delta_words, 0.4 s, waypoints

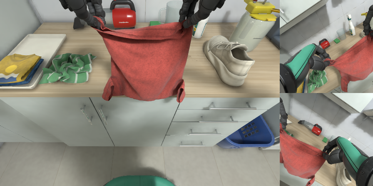R 108 143 312, -21 94 28, -10 -31 95, 0, tips 17 43 122, 23 58 125, 6 55 124, -10 43 56, -22 42 51. L -97 143 310, 22 94 28, -10 30 -95, 0, tips 16 -42 123, 24 -53 125, 5 -51 123, -10 -43 56, -22 -42 51. Base. Head 0 46. Camera 1293, 0 80 60, 100 0 0

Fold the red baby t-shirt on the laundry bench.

R down 40 away 60 tipaway 2t500512495i499491497m500494497r499500499l501499500 L down 40 away 60 tipaway 2 cw 1t501485494i497509496m500506497r500500500l500500500 B500500500 E502500
